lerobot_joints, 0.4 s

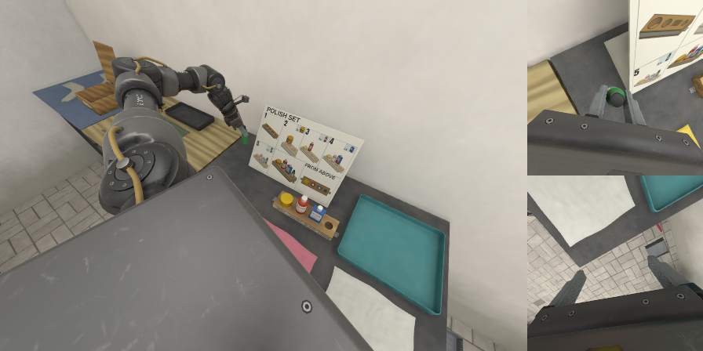R joints 109 51 -123 133 -69 -3 78, 384 -331 200, 0 0 -100, 100 0 0, 110. L joints 103 85 -121 78 -51 14 -113, 458 673 174, 38 -14 -92, -36 -93 -1, 29. Torso joints 839. Base. Camera 97 60 709, 39 49 -78, 79 -62 0
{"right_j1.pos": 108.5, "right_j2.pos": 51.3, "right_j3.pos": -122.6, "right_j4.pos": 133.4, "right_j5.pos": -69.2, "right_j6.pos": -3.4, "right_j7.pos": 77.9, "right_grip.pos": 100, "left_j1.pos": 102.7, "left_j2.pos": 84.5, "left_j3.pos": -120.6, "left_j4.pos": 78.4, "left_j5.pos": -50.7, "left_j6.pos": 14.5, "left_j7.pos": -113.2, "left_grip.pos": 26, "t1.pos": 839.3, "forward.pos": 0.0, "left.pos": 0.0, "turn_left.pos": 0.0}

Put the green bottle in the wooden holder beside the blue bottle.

{"right_j1.pos": 108.5, "right_j2.pos": 51.3, "right_j3.pos": -122.6, "right_j4.pos": 133.2, "right_j5.pos": -69.2, "right_j6.pos": -3.4, "right_j7.pos": 77.7, "right_grip.pos": 100, "left_j1.pos": 107.0, "left_j2.pos": 93.0, "left_j3.pos": -113.6, "left_j4.pos": 109.3, "left_j5.pos": -61.5, "left_j6.pos": -9.8, "left_j7.pos": -75.2, "left_grip.pos": 21, "t1.pos": 839.3, "forward.pos": 0.0, "left.pos": 0.0, "turn_left.pos": 0.0}
